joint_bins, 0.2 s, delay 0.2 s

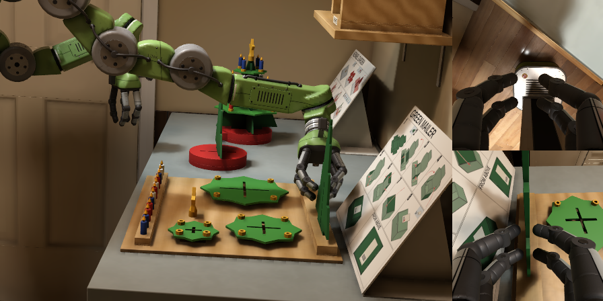R joints 26 42 26 15 92 110 -27, 495 -625 85, -43 -67 -61, -85 53 0, 15, tips 18 -16 145, 18 14 145, -18 14 145, -18 -14 145. L joints -17 -48 88 74 117 152 -136, 372 108 89, 0 0 -100, 0 -100 0, 26, tips 18 21 146, 18 -21 147, -18 -21 147, -18 21 147. Torso joints 680. Base. Camera -507 -1801 578, 52 81 -26, 85 -53 6

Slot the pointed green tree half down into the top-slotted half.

128 128 127 128 128 127 128 0 128 123 131 128 136 132 128 136 132 128 119 132 128 128 128 128 128 128 128 53 128 128 128 128 128 128 128 128 128 128 128 128 128 128 128 128
